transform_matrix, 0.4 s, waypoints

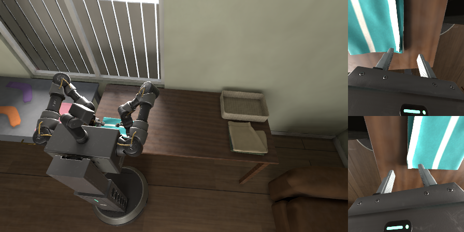R 318 -138 82, -2 0 -100, 97 26 -2, 60. L 315 141 82, -3 0 -100, -97 25 2, 60. Base. Camera -369 -508 1408, 57 3 -82, 10 -99 4
right matrix: -0.259 0.965 -0.024 0.318 0.966 0.259 -0.001 -0.138 0.005 -0.023 -1.000 0.082; gripper: 0.060
left matrix: -0.250 -0.968 -0.026 0.315 -0.968 0.250 -0.005 0.141 0.011 0.024 -1.000 0.082; gripper: 0.060
base: 0.000 0.000 0.000

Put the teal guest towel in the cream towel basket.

right matrix: -0.081 0.997 -0.005 0.339 0.997 0.081 0.005 -0.113 0.005 -0.004 -1.000 0.087; gripper: 0.066
left matrix: -0.073 -0.997 -0.004 0.338 -0.997 0.073 -0.004 0.119 0.005 0.004 -1.000 0.087; gripper: 0.067
